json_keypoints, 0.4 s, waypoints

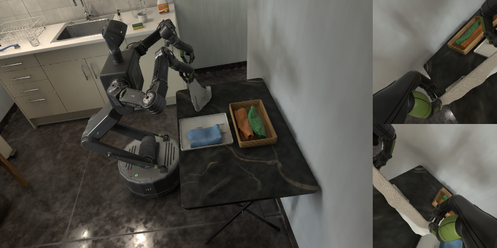R 414 -120 229, 0 0 -100, 99 17 0, 0, tips 16 40 123, 24 55 126, 6 55 124, -10 43 56, -22 42 51. L 416 90 230, 0 0 -100, -99 13 0, 2, tips 17 -39 123, 24 -55 125, 7 -55 124, -10 -43 56, -22 -42 51. Base. Camera 527 -1379 1029, -10 74 -66, 99 0 -15
{"right": {"points": [413.7, -119.6, 349.0, 404.4, -121.4, 228.9, 424.1, -118.0, 229.0], "thumb": [15.8, 40.5, 123.2], "index": [24.5, 55.3, 125.6], "middle": [5.9, 54.6, 124.4], "ring": [-10.0, 42.8, 55.7], "little": [-21.9, 42.0, 51.0]}, "left": {"points": [416.6, 89.9, 350.0, 405.6, 91.0, 230.0, 427.0, 88.1, 230.0], "thumb": [16.7, -38.8, 123.3], "index": [24.0, -55.3, 125.2], "middle": [6.7, -55.4, 124.4], "ring": [-10.0, -43.2, 55.9], "little": [-21.8, -41.5, 51.1]}, "base": [0.0, 0.0, 0.000]}

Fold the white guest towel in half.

{"right": {"points": [412.9, -120.6, 401.7, 403.5, -122.6, 281.6, 423.2, -119.2, 281.7], "thumb": [16.8, 52.3, 119.0], "index": [22.2, 47.6, 122.3], "middle": [5.5, 48.7, 121.3], "ring": [-10.1, 42.7, 55.9], "little": [-21.6, 41.9, 51.0]}, "left": {"points": [416.7, 89.8, 403.4, 406.5, 90.8, 283.4, 426.3, 88.2, 283.4], "thumb": [16.1, -49.9, 119.0], "index": [22.1, -48.1, 122.5], "middle": [6.0, -49.8, 121.8], "ring": [-10.1, -43.5, 55.7], "little": [-21.4, -41.5, 51.2]}, "base": [-0.1, 0.0, 0.000]}
